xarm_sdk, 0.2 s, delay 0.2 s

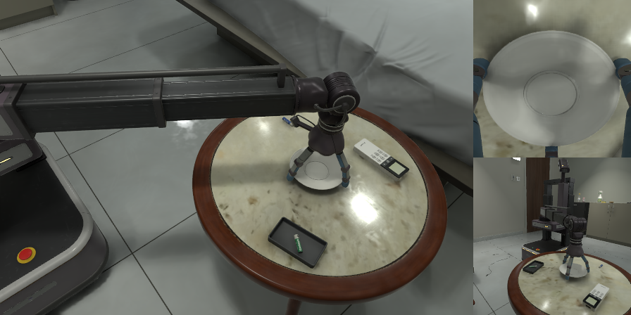R 597 760 444, 0 0 -100, 31 95 0, 142, tips 0 -83 146, 71 40 146, -69 39 147. Camera 901 212 1151, -50 43 -75, 65 76 1
arm.set_servo_cartesian([597.2, 760.1, 444.3, 180.0, 0.0, 161.7])
arm.set_gripper_position(850)
arm.move_thumb(0.0, -82.9, 146.1)
arm.move_index(70.7, 39.8, 146.4)
arm.move_middle(-69.0, 38.7, 147.1)

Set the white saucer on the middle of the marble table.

arm.set_servo_cartesian([597.0, 759.8, 436.9, 180.0, 0.0, 161.7])
arm.move_thumb(0.0, -86.5, 144.5)
arm.move_index(72.6, 40.8, 146.0)
arm.move_middle(-71.7, 40.7, 146.2)
